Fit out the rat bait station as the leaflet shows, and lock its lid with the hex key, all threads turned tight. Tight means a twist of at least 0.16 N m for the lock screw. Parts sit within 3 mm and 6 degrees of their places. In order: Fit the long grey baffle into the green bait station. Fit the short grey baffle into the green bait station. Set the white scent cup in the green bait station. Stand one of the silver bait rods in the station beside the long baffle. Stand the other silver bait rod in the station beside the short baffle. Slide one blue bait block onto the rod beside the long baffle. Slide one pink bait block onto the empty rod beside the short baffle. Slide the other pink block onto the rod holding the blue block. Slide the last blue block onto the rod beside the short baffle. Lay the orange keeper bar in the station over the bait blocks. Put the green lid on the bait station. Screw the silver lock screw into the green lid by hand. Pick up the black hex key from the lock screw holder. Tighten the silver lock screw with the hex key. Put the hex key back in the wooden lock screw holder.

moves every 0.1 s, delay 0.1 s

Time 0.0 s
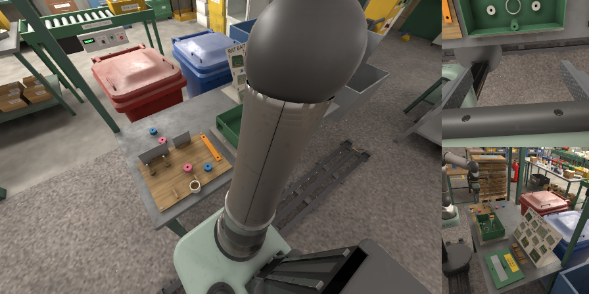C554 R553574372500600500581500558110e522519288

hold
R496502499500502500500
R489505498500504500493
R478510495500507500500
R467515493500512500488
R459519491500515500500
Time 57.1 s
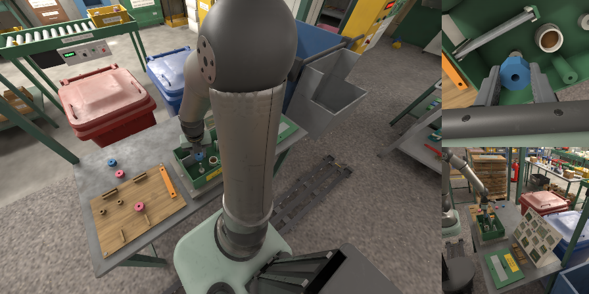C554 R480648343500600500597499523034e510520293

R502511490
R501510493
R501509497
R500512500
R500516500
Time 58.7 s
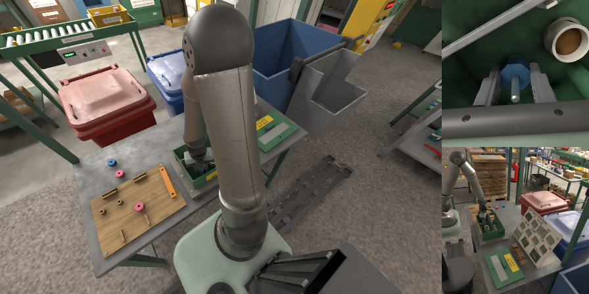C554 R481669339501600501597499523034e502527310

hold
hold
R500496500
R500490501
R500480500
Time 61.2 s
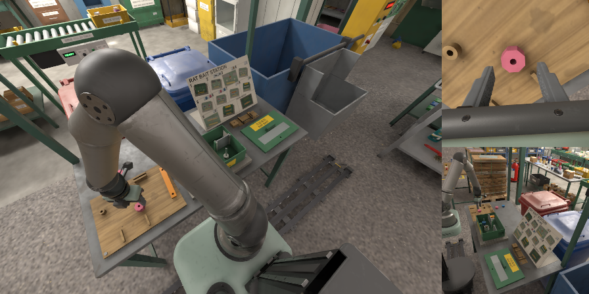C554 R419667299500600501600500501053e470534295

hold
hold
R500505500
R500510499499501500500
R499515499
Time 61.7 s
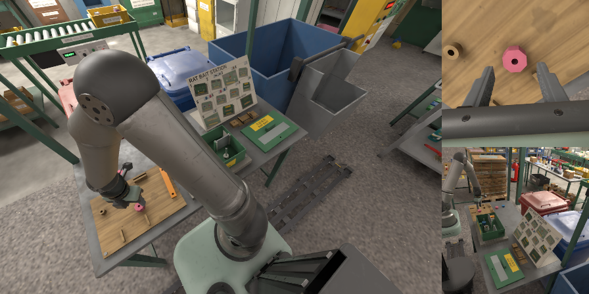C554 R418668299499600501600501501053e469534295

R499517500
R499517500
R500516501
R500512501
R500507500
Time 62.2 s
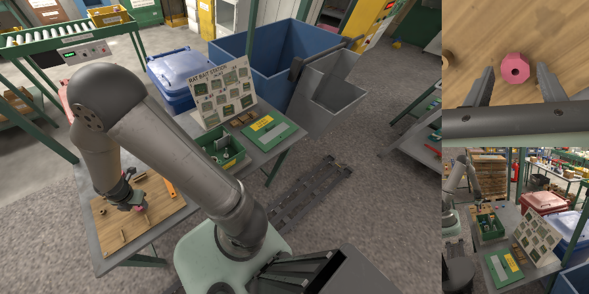C554 R418677299500600500600500500053e463539297

R500503500
Re500502504
hold
R500500500500500499479
hold
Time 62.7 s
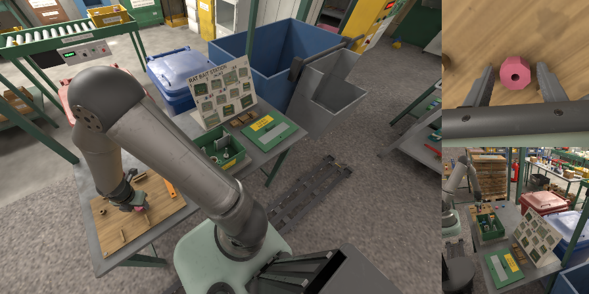C554 R418679299500600500600500500053e462540298

R500500500500500500500
hold
hold
hold
R501496500
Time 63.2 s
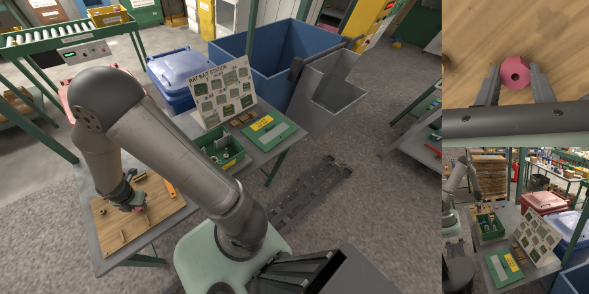C554 R418679299500600500600500500034e462540298

R504490502
R512483508500499500500
R520478515
R529475521500498500500
R536475525500497500500
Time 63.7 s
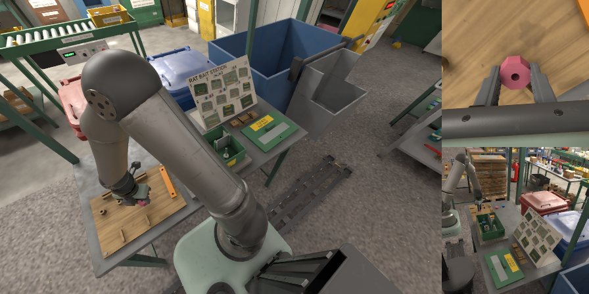C554 R425670304500600500600500501034e469535298

R538475527500497500500
R538475527500497500500
R539475527
R539475527500498499500
R538478527500497499500
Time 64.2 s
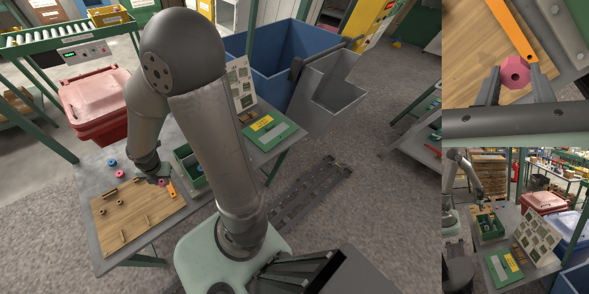C554 R446656319499600500600501506034e492525298

R539481528500497500500
R541487530500497500500
R543493530500497499500
R543497531500497499500
R543498531500497500500
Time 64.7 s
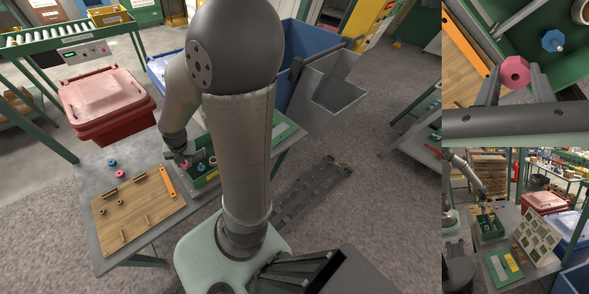C554 R468649335500600500599500512034e507520292

R543499531500496500500
R543499531500496500500
R544499531500497499500
R544499531501497499500
R541499530501497500500
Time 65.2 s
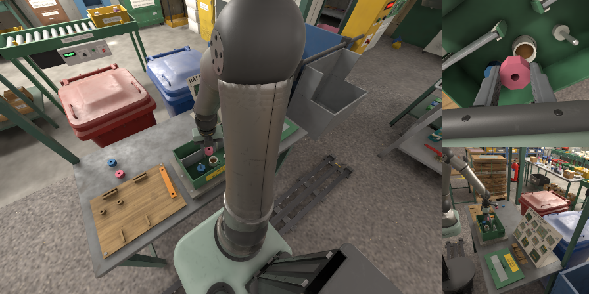C554 R492648352499600499598501518034e513521296

R538499527500497500500e514504514
R529499521
R519499513
R508499506
R502500502
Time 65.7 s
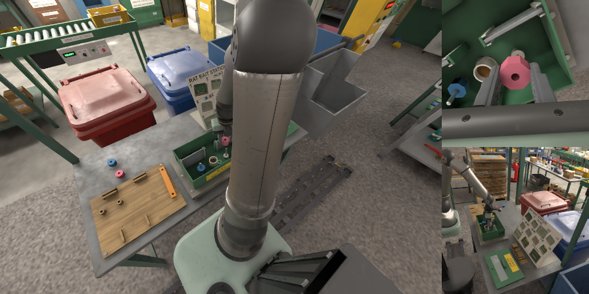C554 R508647363499600500598501522034e519522303

hold
hold
R501503496501499500500
R502506493
R502508491
R502510490
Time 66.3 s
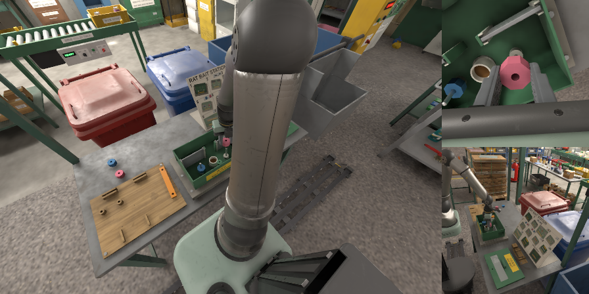C554 R509649362499600501597501523034e519522303

R501510493500499499500
R501509497
R500512500500500500500
R500515500
R500520500
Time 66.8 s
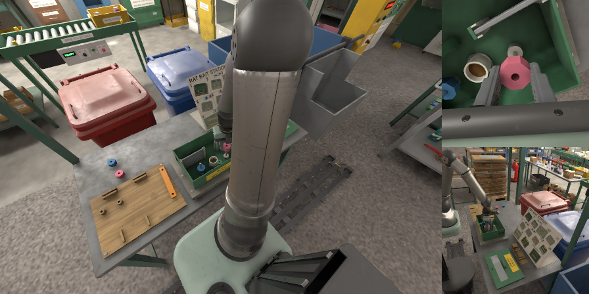C554 R509655359500600501597500523034e519523306

R500523500
R500523500
R500520500
R500514500
R500508500
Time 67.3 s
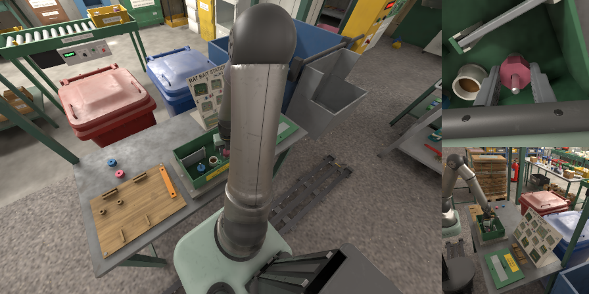C554 R509666359500600501597500523034e518528316

hold
hold
R500502500500500500515
hold
hold
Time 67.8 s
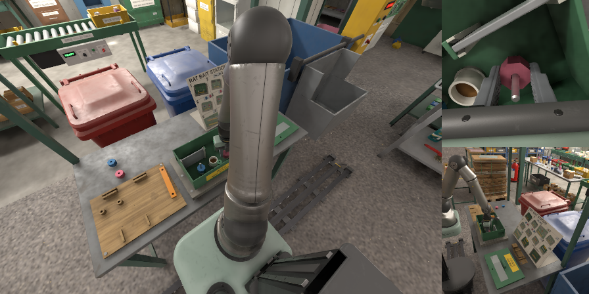C554 R509668359500600501597500523036e518529318

hold
R500498500
R500492500
R500485500
R499475499
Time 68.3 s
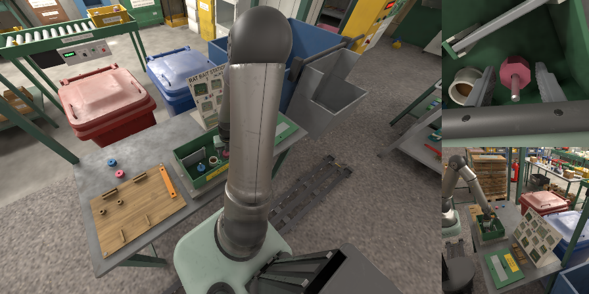C554 R509667359500600501597500523050e518529317

R496467499
R487468498500498500500
R475476496500497500500
R461487494500496500500
R451494492500494500500
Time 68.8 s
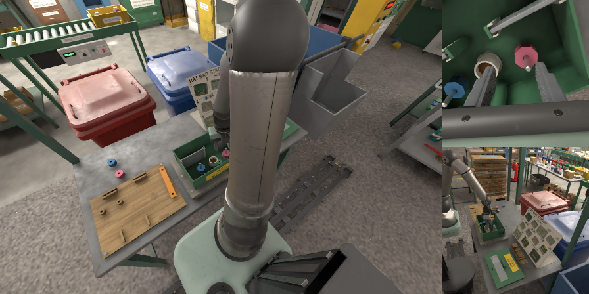C554 R503652358500600501597500525050e517523303

R447498492500494500500
R446499491500494501500
R445499491499494501500
R445499491500494500500
R445500491500494500500
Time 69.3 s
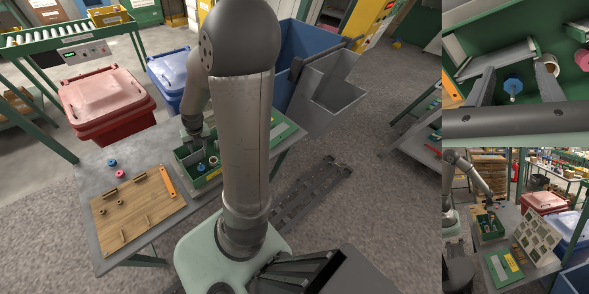C554 R475650353500600501593500536050e508523304

R446500491500494501500
R446500492500494501500e480509513
R446501491500494500500
R446505491500494500500
R446509491500494501500
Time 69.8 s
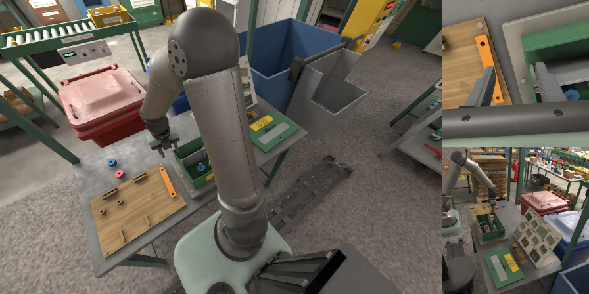C554 R445651348500600501589500546050e496528309

R448513491500494501500
R449515492500494500500
R448517492500494500500
R448518492500494501500
R449517492500494501500
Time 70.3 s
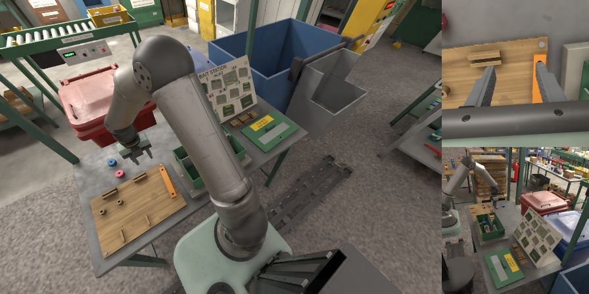C554 R416658343500600501583500556050e477539316

R450517492500494500500
R451517492500495501500
R455515492500495501500
R466511495
R478507497501498501500
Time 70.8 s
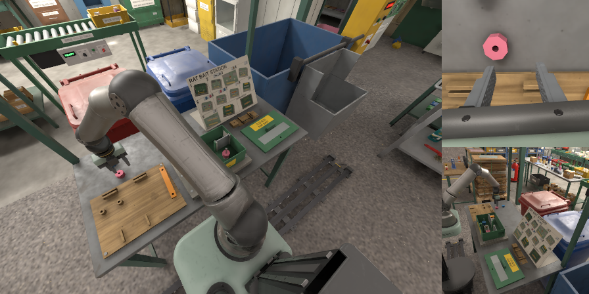C554 R388667339500600500576500565050e459555318

R490503499
R497501499500499500500
hold
hold
R500505500
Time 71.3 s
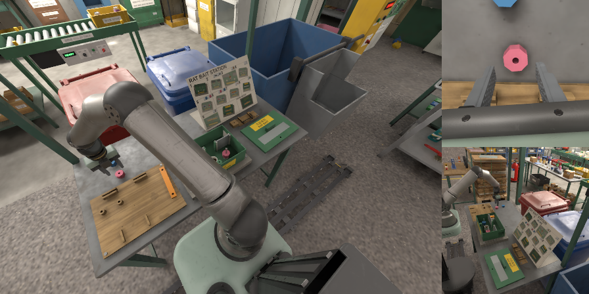C554 R382669338499600500575500567050e454559318

R500510501
R500515501
R500518500499500499500e496512507
R500518500
R500515501
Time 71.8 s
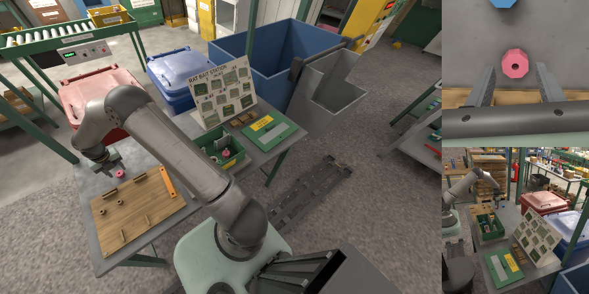C554 R382675338500600500575500567050e453563320

R500511499
R500508500
R500505500
hold
hold
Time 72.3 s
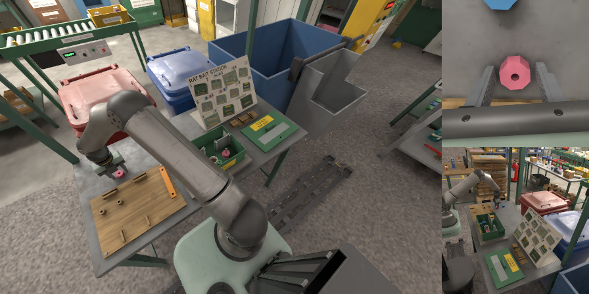C554 R382681338500600500575500567050e451566321

R500499500500500500482
hold
hold
hold
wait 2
R501496500500500500497
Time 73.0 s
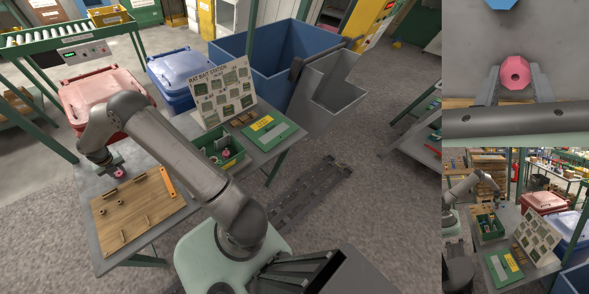C554 R382681338500600500575500567034e451566321

R505491500
R514485501500499500500
R524481501500497500500
R535479501500497500500
R543479501500497500500
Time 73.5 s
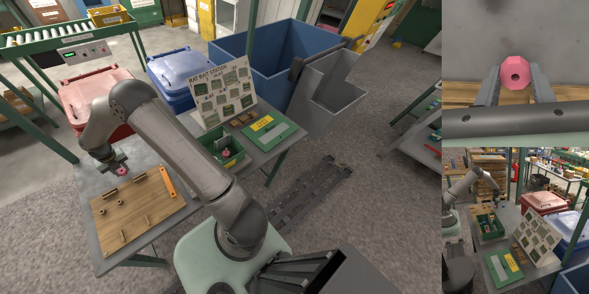C554 R390674338500600500573500569034e456559320

R547479501500496500500
R547480501500495499500
R547480502500496499500
R547480502499496500500
R547480501499496500500
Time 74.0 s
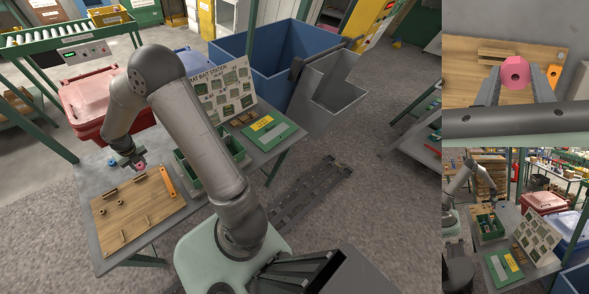C554 R416662339500600500568500574034e475541318

R547480501500496499500
R546480502500496499500
R547481502500496500500
R548484502500496500500
R549487501499496499500
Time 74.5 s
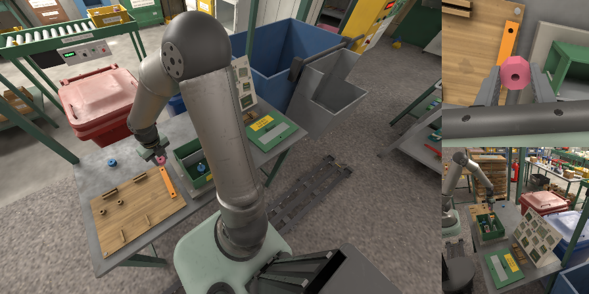C554 R442652340499600500561500579034e495528310

R550492501499496499500
R550495501500496500500
R548497502500496500500
R544498502500496499500
R533498501500497499500
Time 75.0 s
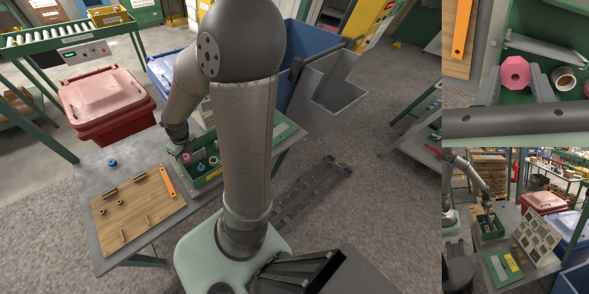C554 R469648341499600500555501583034e509522298

R522498500500498500500
R511500501
R503500501
hold
hold
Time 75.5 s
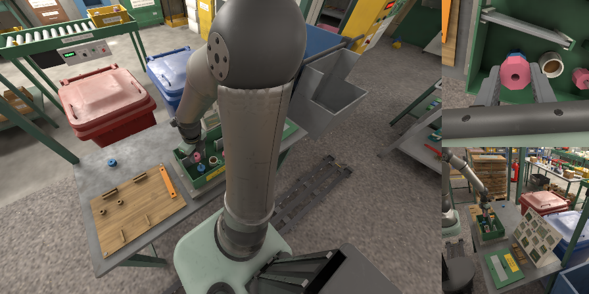C554 R477648341499600500553501585034e512520294

R503503498
R506506496
R508509495
R508511495501500500500
R505510497
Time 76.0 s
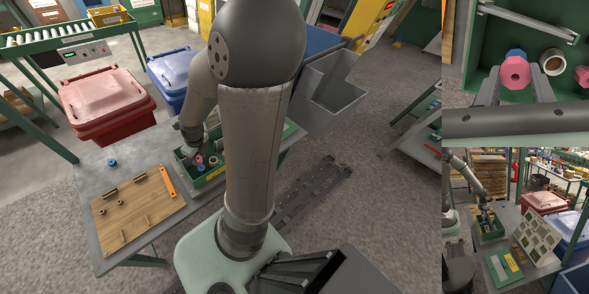C554 R480651339499600500553500585034e512520295

R502509498
R501512500
R500516500
R500518500e499507522
R500519500e498508522
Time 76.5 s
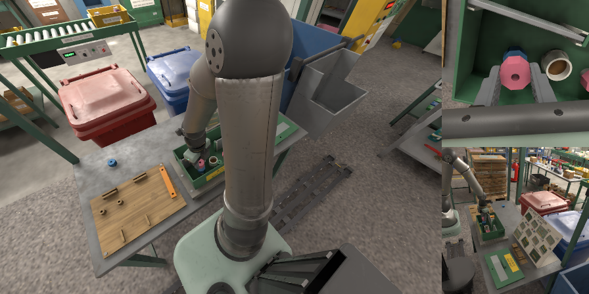C554 R481658339500600500553500585034e511522300

R501514500
R500508499
R500503500
hold
hold
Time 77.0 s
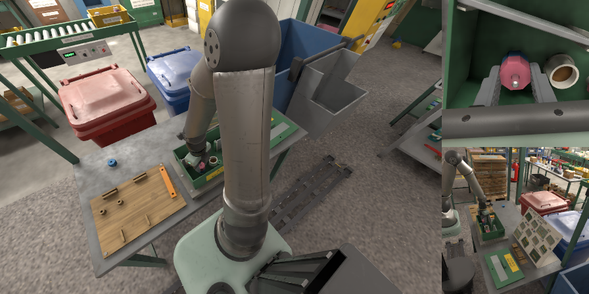C554 R481663339500600500553500585034e510524307

hold
hold
hold
R500502500500500500515
hold
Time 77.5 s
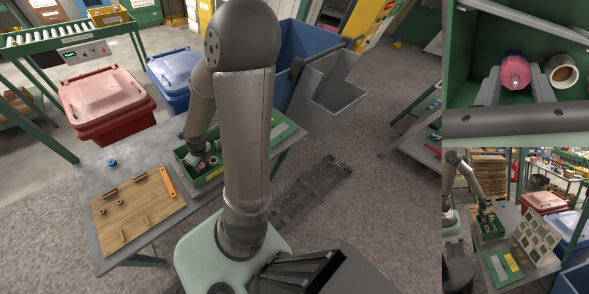C554 R481663339500600500553500585034e510524307

hold
hold
R500496500
R500490500
R497482501
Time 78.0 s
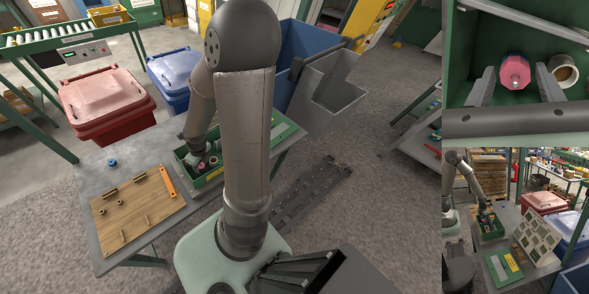C554 R481662339500600500553500585049e510524307

R493475501
R484475502500501500500
R471481504500503500500
R459490506500504500500
R452496506500505500500
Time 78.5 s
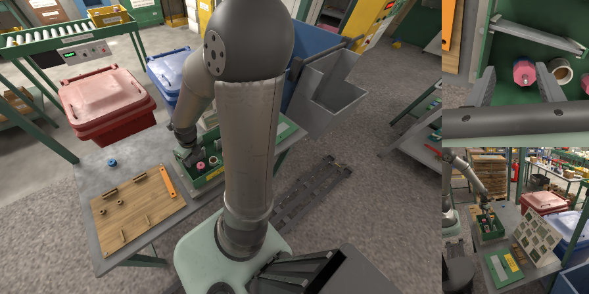C554 R471651340500600501555500583049e511521298

R449499507500505500500
R448501507500505500500
R448502507500505500500
R449504507500505501500
R450507507500505501500
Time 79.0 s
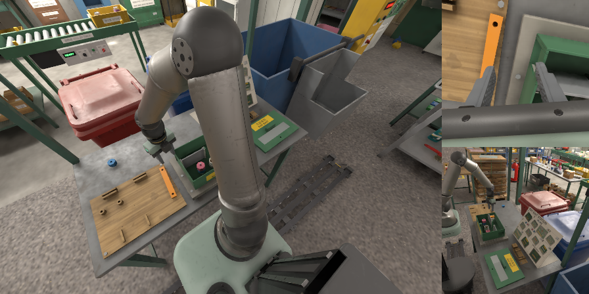C554 R443651344500600500563500578049e499527309

R450510506500505500500
R450512506500505500500
R450512507500505501500
R451512507501505501500
R450513506501505500500
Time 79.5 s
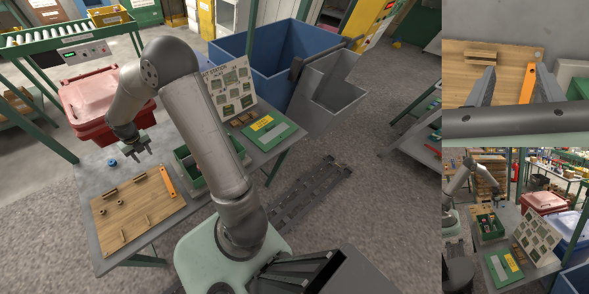C554 R415657347500600500571500571049e481539319

R450513506500505500500
R450513507500505501500
R451512507500505501500
R451512506500505500500
R451512506501505500500
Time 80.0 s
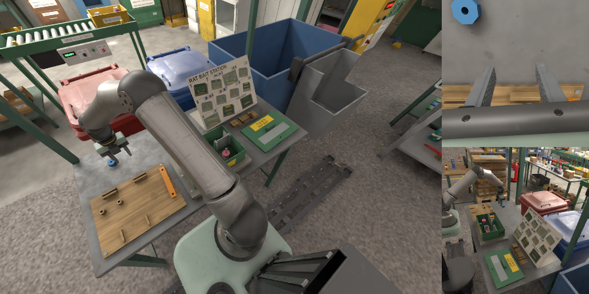C554 R388664351500600500577500564049e461556323

R453512506501504501500
R461510506500504501503
R473507505
R485503502
R494501501501501500500
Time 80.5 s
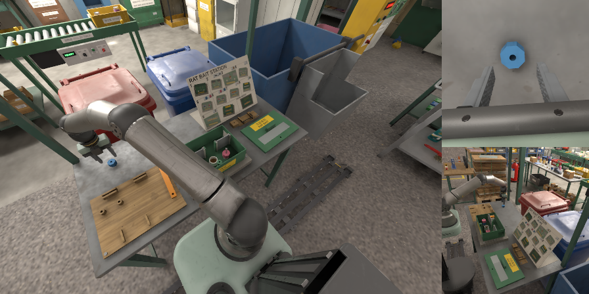C554 R367669353501600500581500558052e446577322

hold
hold
hold
hold
hold
R500505500
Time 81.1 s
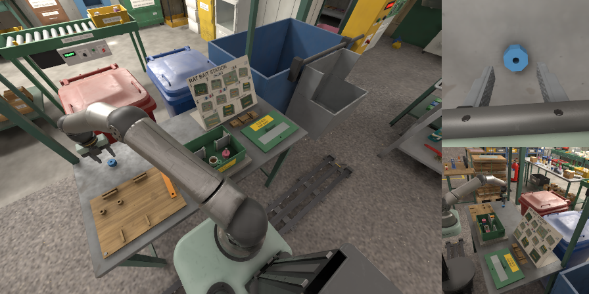C554 R366669353501600501582499558052e445578322

R500510501
R500515501499500501500
R500518501
R501518500e499510505
R500516499e499509504
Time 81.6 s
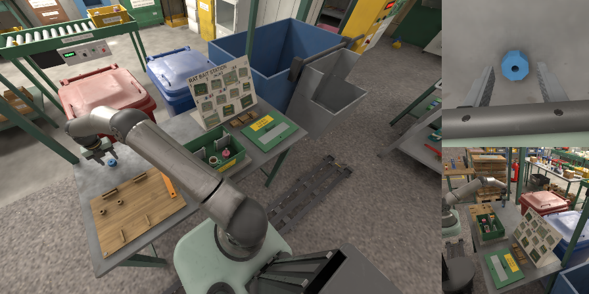C554 R366676354500600500582500558052e444581323

R500512500
R500508500
R500504500
hold
hold
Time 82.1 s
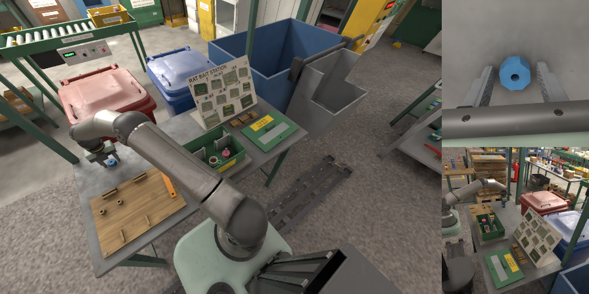C554 R367681354500600500582500558052e444585324

R500500500500500500479
hold
hold
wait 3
R501495499
R504490497
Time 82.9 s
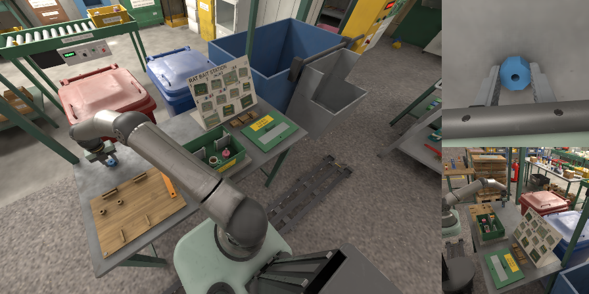C554 R367681354500600500582500558034e444585324

R513485491500502500500
R523481484500504500500
R533479477500506500500
R539479472500507500500
R541480470500507499500
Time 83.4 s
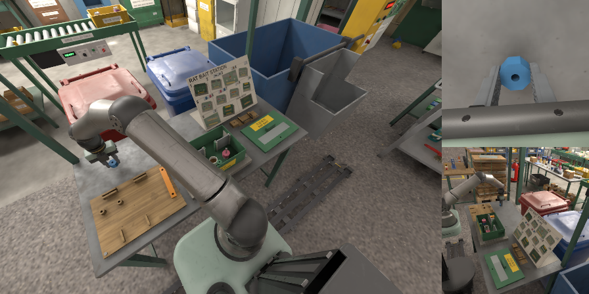C554 R376673347499600500585501553034e450568322

R542480470499507499500
R542480470499507499500
R543480471500507500500
R542480470500507500500
R542480470499507499500e532468479
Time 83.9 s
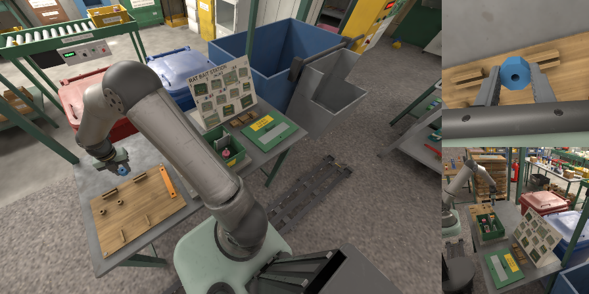C554 R399662331499600500591501541034e466544311

R542480470499508499500e533471478
R542481471500508500500
R539481471500507500500
R536483473499506499500
R528487480499504499500
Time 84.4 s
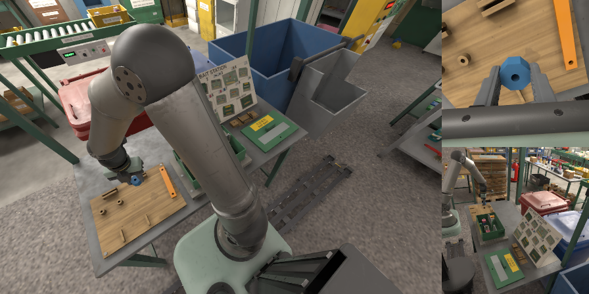C554 R422651315498600501596501527034e484527297

R518491487500503499500
R508496494
hold
hold
hold
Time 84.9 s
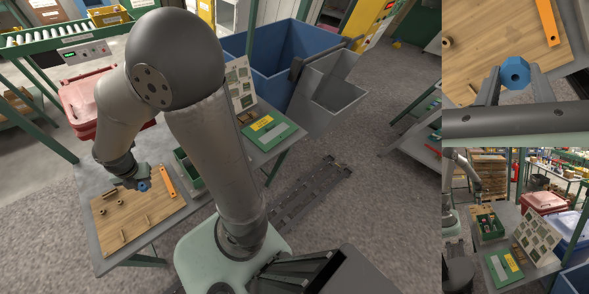C554 R431647308500600500597500523034e492523290

hold
B500495500
B500486500
B500476500
B500466500
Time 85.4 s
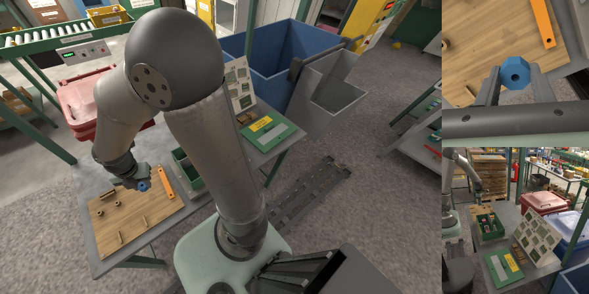C554 R431647308500600500597500523034e491523290

B500457500
B500449500
B500443500
B500439501
B500435501
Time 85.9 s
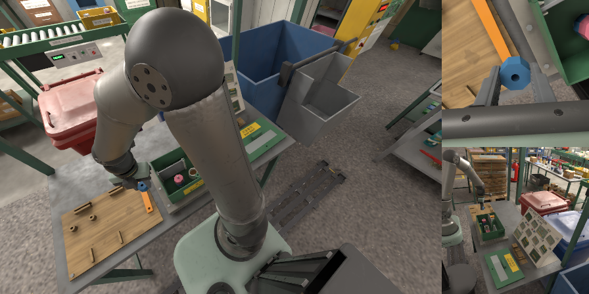C554 R431647308500600500597500523034e489523289

B500433500
B500433500
B499435500
B499438500
B500442500
